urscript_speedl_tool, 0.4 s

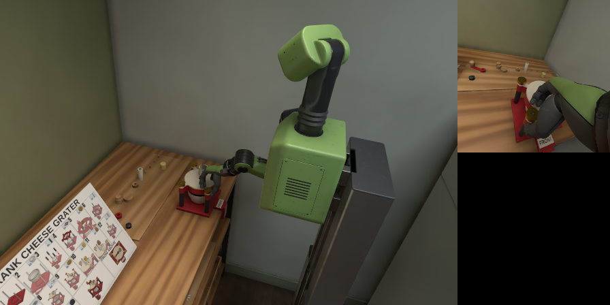R -9 850 994, -22 97 -14, -63 -3 78, 44, tips 14 19 124, 24 76 125, 6 80 125, -10 41 63. Base. Camera 1849, 5 56 83, 100 -9 0

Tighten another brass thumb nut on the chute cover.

speedl(in_tool([0.005, 0.000, -0.010, -0.01, 0.00, 0.01]), a=5)
rq_move(140)
set_thumb([0.000, 0.000, 0.000])
set_index([0.000, -0.003, 0.000])
set_middle([0.001, -0.008, 0.003])
set_ring([0.000, 0.000, 0.000])
set_base([0.000, 0.000, 0.000])
